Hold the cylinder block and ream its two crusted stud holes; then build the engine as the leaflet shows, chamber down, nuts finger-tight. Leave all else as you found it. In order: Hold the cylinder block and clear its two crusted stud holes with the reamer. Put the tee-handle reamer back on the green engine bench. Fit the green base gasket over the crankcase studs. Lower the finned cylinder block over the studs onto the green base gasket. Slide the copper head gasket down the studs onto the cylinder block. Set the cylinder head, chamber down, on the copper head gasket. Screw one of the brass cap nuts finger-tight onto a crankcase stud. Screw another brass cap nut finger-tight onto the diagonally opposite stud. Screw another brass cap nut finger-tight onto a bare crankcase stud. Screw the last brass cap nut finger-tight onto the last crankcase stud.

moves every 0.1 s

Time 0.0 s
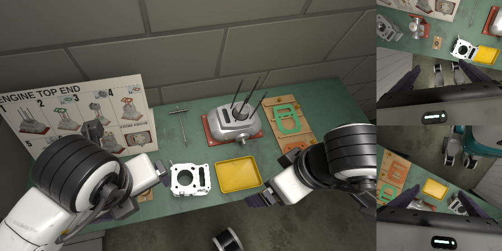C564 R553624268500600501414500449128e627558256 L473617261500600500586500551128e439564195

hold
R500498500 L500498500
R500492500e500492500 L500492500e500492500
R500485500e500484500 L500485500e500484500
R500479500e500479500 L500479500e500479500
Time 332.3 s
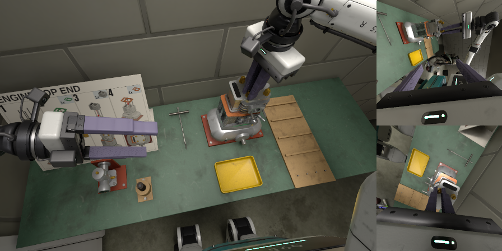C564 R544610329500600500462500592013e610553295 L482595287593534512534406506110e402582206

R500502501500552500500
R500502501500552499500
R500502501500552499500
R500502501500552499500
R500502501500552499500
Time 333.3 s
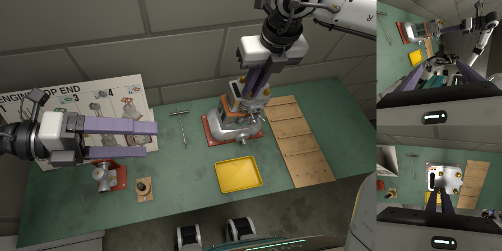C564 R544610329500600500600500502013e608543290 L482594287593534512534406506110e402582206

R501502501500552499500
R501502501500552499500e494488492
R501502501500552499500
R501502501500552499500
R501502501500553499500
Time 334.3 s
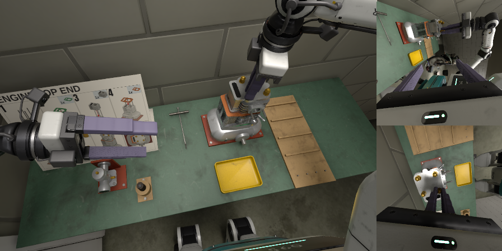C564 R544610329500600500478500402013e603533283 L482594287593534512534406506110e402582206

R501502501500502500500
hold
hold
R500500500
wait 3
R500500500500500500513
hold
hold
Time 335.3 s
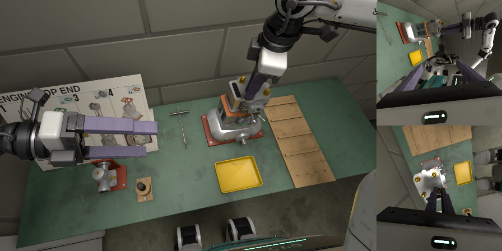C564 R544610329499600500476500403013e603532282 L482595287593534512534406506110e402582206

hold
hold
hold
R500500500500499500500
R500501501500482500500
R501502501500461500500
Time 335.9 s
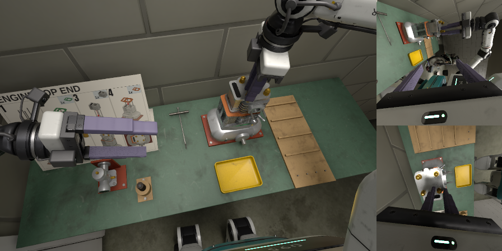C564 R544610329500600500495500400026e603533283 L482595287593534512534406506110e402582206

R501502501500450500500
R500501500500448500500
R500500500500448500500
R500500500500448500500
R500500500500448500500
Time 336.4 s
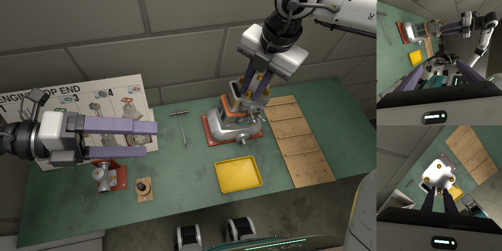C564 R545611329500600500580500440026e607540288 L482595287593534512534406506110e402582206

R500500500500448500500e503508505
R500500500500447500500
R499500500500447501500
R500501500500448501500
R500501500500448500500
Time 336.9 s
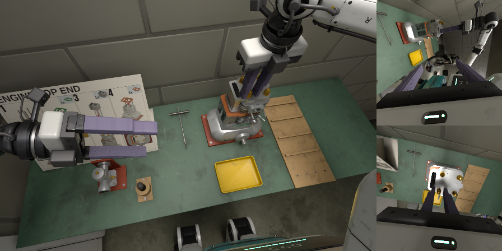C564 R545611329500600500594500534026e609545291 L482595287593534512534406506110e402582206

R500500499500447500500e501507504
R500500500500448500500
R500500500500448500500
R500500500500448500500
R500500500500448501500
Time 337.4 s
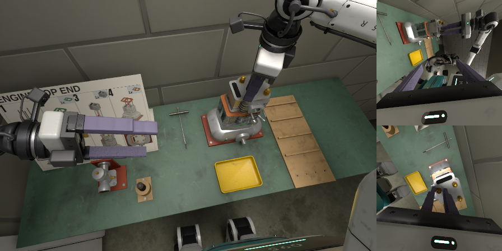C564 R545611329500600500524500597026e610550293 L482595287593534512534406506110e402582206

R500500500500447500500
R500500500500447500500e500506503
R500500500500448500500
R500501500500448500500
R500501500500447500500
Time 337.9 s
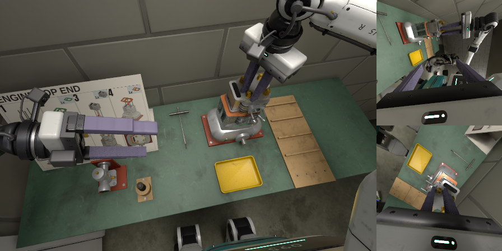C564 R545611329500600501432499574026e611555295 L482595287593534512534406506110e402582206

R500500500499447500500
R500500500500448500500e499504502
R499500500500448500500
R500500500500448500500
R500500500500448500500
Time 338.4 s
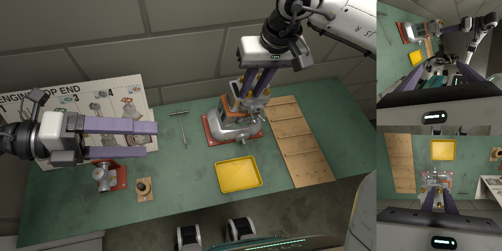C564 R544611329500600500401500485026e611558297 L482595287593534512534406506110e402582206

R500500500500447500500
R500500500500447500500
R500500500500449500500e499503501
R500500500500466500500
R500500500500486500500
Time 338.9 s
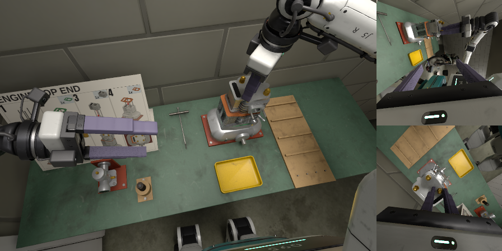C564 R544611329500600500442500418026e611561298 L482595287593534512534406506110e402582206

hold
hold
R500500499500500500474
hold
R500500500
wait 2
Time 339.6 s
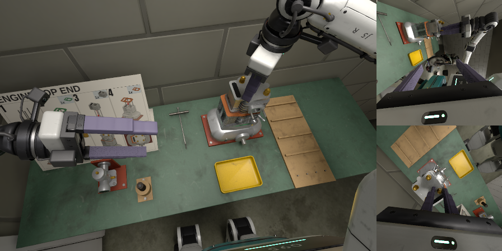C564 R545611329500600500443500418026e611561298 L482595287593534512534406506110e402582206

hold
hold
hold
hold
hold
R500500501500502500500
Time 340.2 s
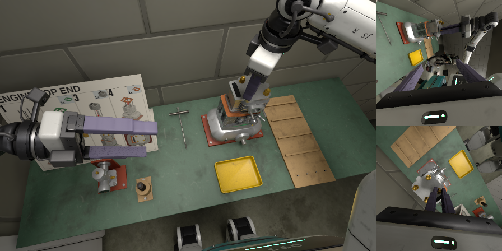C564 R544611329500600500443499418014e611561298 L482595287593534512534406506110e402582206

R500500501500518500500
R500500501500539500500
R500500501500551499500
R501500501500554499500
R501500501501554500500e501491497
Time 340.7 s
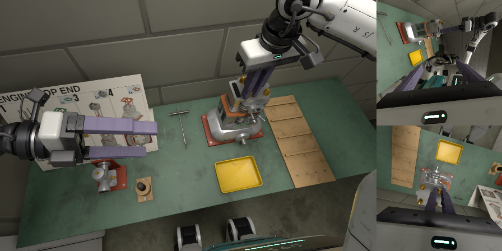C564 R544611329500600500402500481014e611560297 L482595287593534512534406506110e402582206

R501500501501554500500
R501500501500554499500
R501500501500554499500
R501500501500554500500
R501500501500554500500e499490497
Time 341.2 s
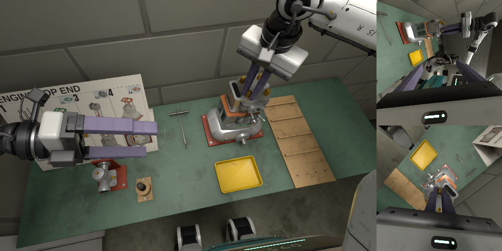C564 R544611329499600500431500572014e611556296 L482595287593534512534406506110e402583206

R501500501500554499500
R501500501500554499500
R501500501500554499500
R501500501500554499500
R501500501500554499500e498489495
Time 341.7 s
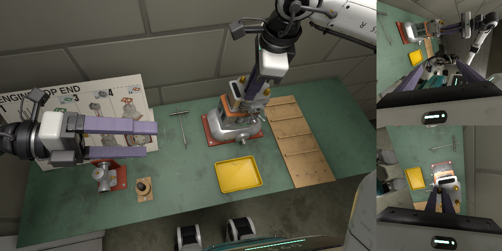C564 R544611329500600500523500597014e610552294 L482595287593534512534406506110e402582206

R501500501500554499500
R501500501500554499500
R501500501500554500500
R501500501501554500500
R501500501501554499500e497488493
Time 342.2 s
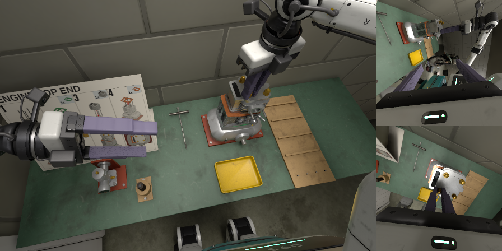C564 R544611329500600500594500533014e610547292 L482595287593534512534406506110e402582206

R501500501500554499500
R501500501500554499500
R501500501500554499500
R501500501500554500500
R500500500500553500500e495487492
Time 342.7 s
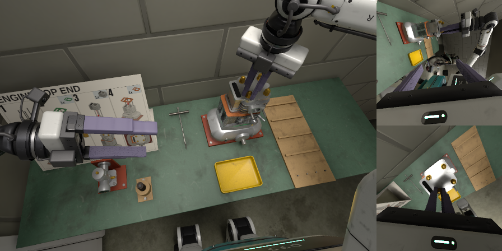C564 R544611329499600500578500438013e608542289 L482595287593534512534406506110e402583206

R500500500500553499500
R500500500500553499500
R500500500500553499500
R500500501500553499500
R500500501500552499500
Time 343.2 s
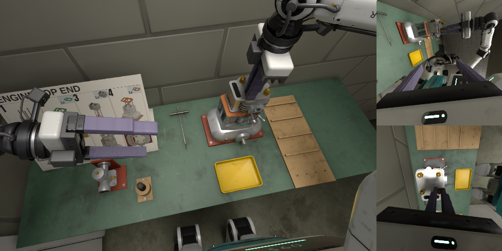C564 R545611329500600500490500400013e605535284 L482594287593534512534406506110e402583206

R500500501500535500500
R500500501500514500500
hold
hold
R500500502500499500513
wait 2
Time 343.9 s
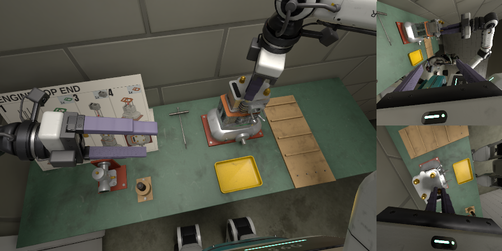C564 R545611328500600500469500405013e603533283 L482594287593534512534406506110e402583206

hold
hold
hold
R500500499500492500500
R500500499500471500500
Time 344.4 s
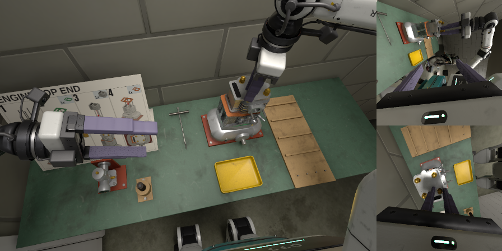C564 R545611329500600500479500402026e604534283 L482595287593534512534406506110e402583206

R500501500500454500500
R500501500500448500500e505509507
R500500500500447500500
R499499500500447500500
R500500500500447500500
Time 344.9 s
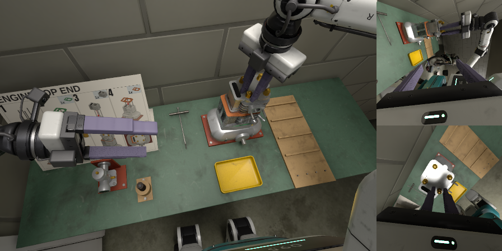C564 R544611329500600500569500428026e606539287 L482595287593534512534406506110e402583206

R500500500500447500500
R500500500500447500500
R500501500500447500500e504508505
R500501500500447501500
R500500500500447501500
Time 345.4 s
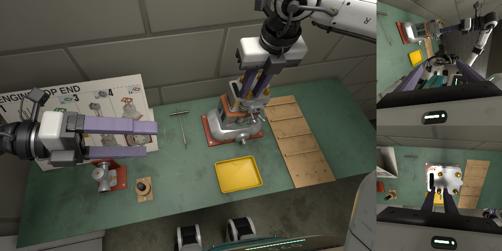C564 R544611329500600500598500519026e609545291 L482595287593534512534406506110e402582206

R500500500500447500500
R500500500500447500500
R500500500500447500500
R500500500500447500500e501507503
R500500500500447500500
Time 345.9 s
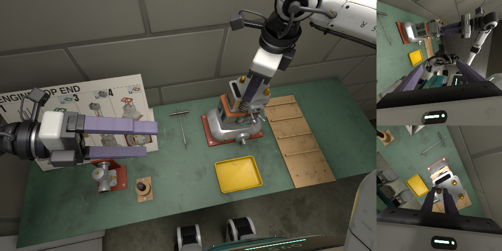C564 R544611329500600500537500593026e610550293 L482595287593534512534406506110e402582206

R500500500500447500500
R500500500500447500500
R500500500500447500500
R500500500499447500500e501506502
R500500500499447500500
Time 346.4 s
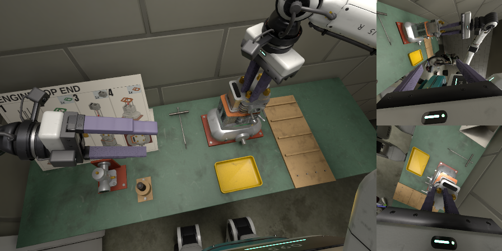C564 R545611329500600500442500582026e611554295 L482595287593534512534406506110e402582206

R500500499500447500500
R500501500500447500500
R500500500500447500500
R500500500500446500500e500505502
R499500500500446500500
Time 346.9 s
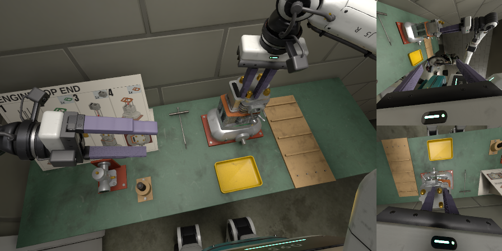C564 R545611329500600500400500495026e611558297 L482594287593534512534406506110e402582206

R500500500500447500500
R500500500500447500500
R500500500500447500500
R500501500500455500500
R500500500500476500500
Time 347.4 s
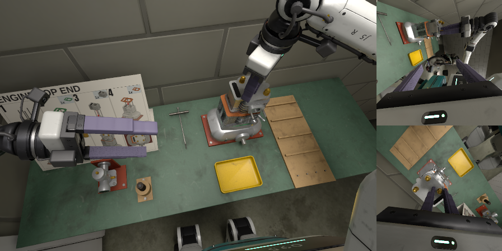C564 R545611329500600500441500419026e611562298 L482595287593534512534406506110e402582206

R500500500500493500500
R500500500
hold
R500500500500500500474
hold
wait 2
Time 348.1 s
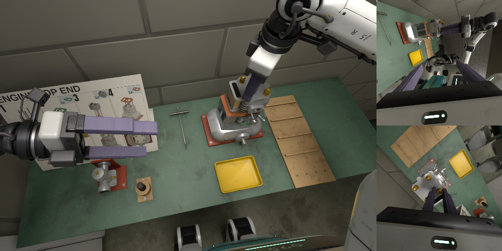C564 R544611329500600500443500418015e611562298 L482595287593534512534406506110e402582206

hold
hold
R500500501500509500500e500495498
R500500501500529500500
R500500501500546500500
